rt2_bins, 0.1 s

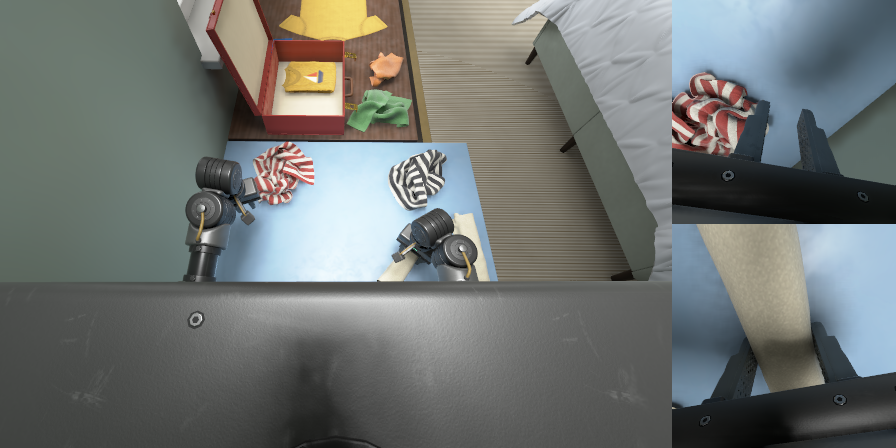R 364 -226 817, 0 0 -100, 66 75 0, 50. L 473 257 923, 17 6 -98, -33 94 0, 28. Base. Head 0 66. Camera 110 0 1617, 41 0 -91, 0 -100 0

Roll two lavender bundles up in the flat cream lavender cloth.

0 129 122 128 128 128 142 141 128 128 128 128 128 128 189 128 128 128 128 128
